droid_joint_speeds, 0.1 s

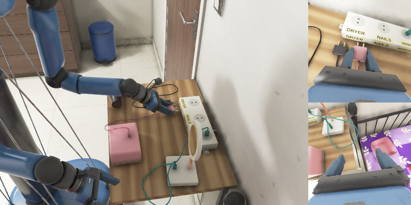R joints 10 -27 131 19 -60 151, 424 -212 97, 72 16 -67, 26 -97 5, 94. L joints 0 -12 108 -20 -50 -151, 519 271 35, 72 25 -65, 37 -93 4, 37. Torso joints 642. Base. Camera 635 -596 907, -15 71 -69, 98 21 0

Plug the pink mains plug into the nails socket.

[0.00, 0.00, 0.00, 0.00, 0.00, 0.01, 0.00, 0.26, 0.06, 0.37, 1.03, -0.52, 0.61, 1.00, 0.000, 0.000, 0.000, 0.00]
